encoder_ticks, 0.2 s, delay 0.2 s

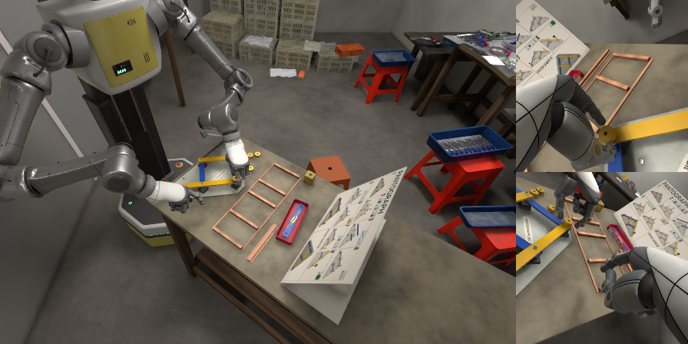R joints 24 58 -35 121 57 -61 8, 572 -252 107, 0 0 -100, 71 70 0, 0, tips 27 86 101, 31 119 131, 6 44 70, -11 41 63. L joints 40 23 -58 105 20 -75 48, 607 -14 62, 0 -1 -100, -90 44 0, 18, tips 15 -26 134, 16 -75 135, 7 -47 80, -11 -43 71. Torso joints 721. Base. Camera 1032 -496 822, -37 55 -75, 81 58 3
2327,2704,1652,3428,2693,1353,2145,0,27,86,101,31,119,131,6,44,70,-11,41,63,2498,2313,1391,3244,2273,1196,2591,18,15,-26,134,16,-75,135,7,-47,80,-11,-43,71,721,0,0,2048

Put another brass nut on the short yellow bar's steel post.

2327,2704,1652,3428,2692,1353,2145,0,28,85,102,31,119,131,6,44,69,-11,40,64,2499,2312,1390,3244,2271,1193,2592,12,15,-30,135,16,-70,135,7,-47,80,-11,-43,71,721,0,0,2048
